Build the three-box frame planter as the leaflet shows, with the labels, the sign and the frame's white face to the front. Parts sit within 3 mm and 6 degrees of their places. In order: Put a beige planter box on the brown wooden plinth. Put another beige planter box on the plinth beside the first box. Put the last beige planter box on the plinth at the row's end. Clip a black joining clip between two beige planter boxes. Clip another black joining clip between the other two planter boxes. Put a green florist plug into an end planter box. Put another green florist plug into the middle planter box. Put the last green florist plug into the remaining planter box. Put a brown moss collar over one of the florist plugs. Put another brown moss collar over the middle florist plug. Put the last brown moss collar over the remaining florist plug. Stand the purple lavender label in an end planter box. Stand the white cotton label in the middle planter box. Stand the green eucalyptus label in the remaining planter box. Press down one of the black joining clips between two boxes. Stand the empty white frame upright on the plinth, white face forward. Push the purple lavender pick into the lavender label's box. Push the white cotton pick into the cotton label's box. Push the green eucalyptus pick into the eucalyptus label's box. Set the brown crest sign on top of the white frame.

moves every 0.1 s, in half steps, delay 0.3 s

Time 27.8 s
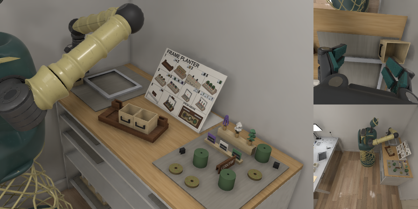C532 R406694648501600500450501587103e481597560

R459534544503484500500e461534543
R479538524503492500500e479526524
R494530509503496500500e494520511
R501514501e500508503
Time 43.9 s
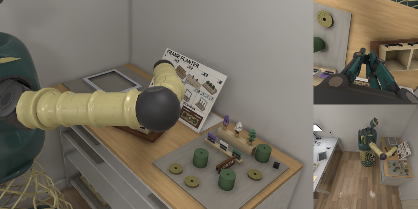C532 R516697538501600500437500577014e511611420

R417488564501480501500e509462582
R415488565501480501500e506464585
R413486565501480501500e503466591
R418490562501480501500e502470589
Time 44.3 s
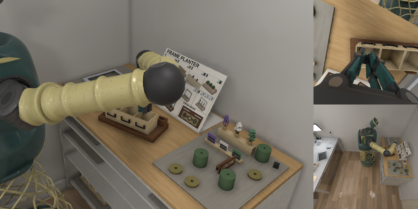C532 R498694553501600500426501567014e514602437

R429506554501484501500e502482583
R445526541501488501500e504496572
R468534524501492501500e506506548
R486532511e507512524
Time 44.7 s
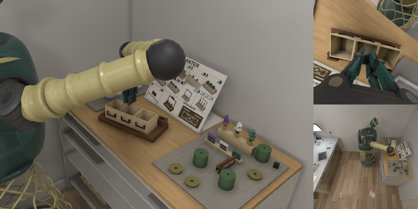C532 R480692567501600500416501555014e515594457

R496520504
hold
hold
hold
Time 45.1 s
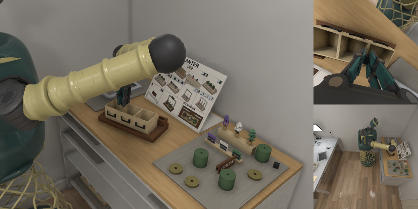C532 R474698571500600500414500551014e516594469

R500502500
R500504500
R500506500
R501506501
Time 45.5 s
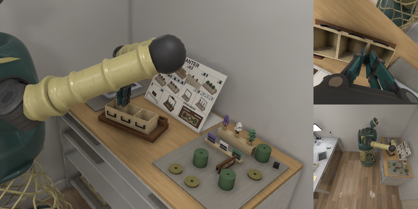C532 R474698572500600501414500551014e516594469

R501508501
R500510500
R499510501
R499508501
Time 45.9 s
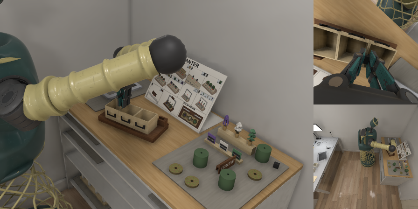C532 R474700572500600500414500551014e517595470

R500508500
R500510500
R499510501
R499508501
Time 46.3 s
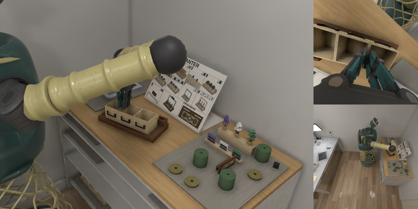C532 R474702572500600500414500551014e517596471

R499504499
R500500500
hold
hold
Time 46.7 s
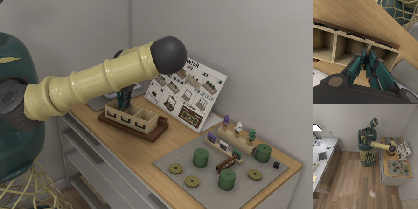C532 R474704572500600500414500551014e517596472

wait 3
R499500499500500500515
R499500499500500500513
hold
hold
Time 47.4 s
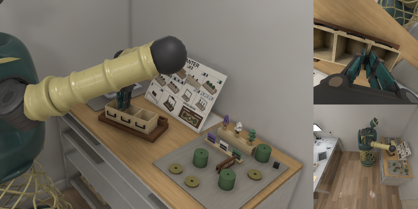C532 R474704572500600500414500551014e517596471

hold
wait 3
R499490501
R499472501
R507456499500502500500
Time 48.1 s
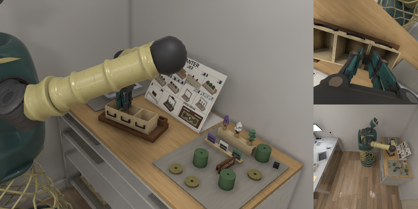C532 R474704571500600501414500551027e517596471

R523446491500506500500
R547452481500512500509e494496443
R572472470500520500500e500514429
R590488463500524500500e500520426
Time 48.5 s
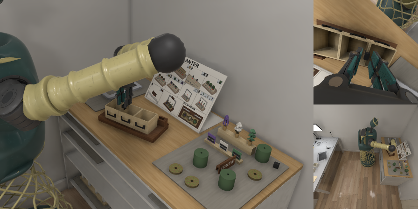C532 R475697571500600501415500552027e516593469

R596496460500526500500e500522429
R596498460499526499500e500524435
R597500462499528499500e497524441
R597502462499528499500e496522448
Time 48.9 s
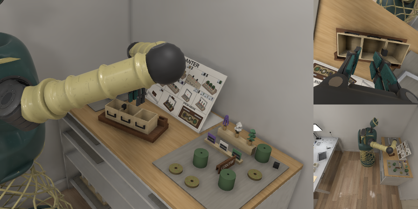C532 R492691564500600501424499565036e515595454

R597500459499526499500e496520451
R597500459499526499500e496520456
R597500462499526499500e496520462
R597500462500526497500e496518467
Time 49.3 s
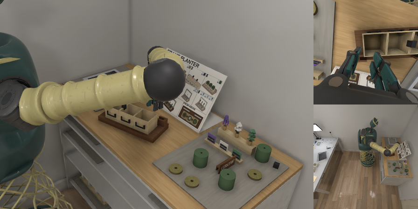C532 R513691555499600501439499579036e514601440

R597500462500528497500e496516470
R596500460499528499500e497514477
R597500462499526499500e499514484
R599498463499526499500e500512489
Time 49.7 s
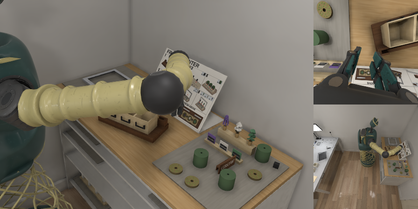C532 R535691545500600501456499590036e513605431

R597500462499526499500e501510493
R596500460500526497500e503508497
R597500459500528497500e503508500
R597500462499528499500e506508508
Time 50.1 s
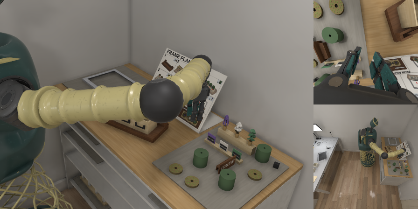C532 R556691536499600501475499597036e513609427

R597500462499526499500e507504516
R596500463499526496500e509506517
R596498463499526496500e511508523
R596498463499526499500e513506530
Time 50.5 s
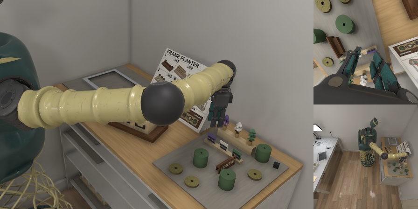C532 R578691526499600501495499600036e514611427

R597500462499526499500e514508534
R597500462500526497500e516510538
R596500463500526497500e517512545
R596498463499526499500e517516554
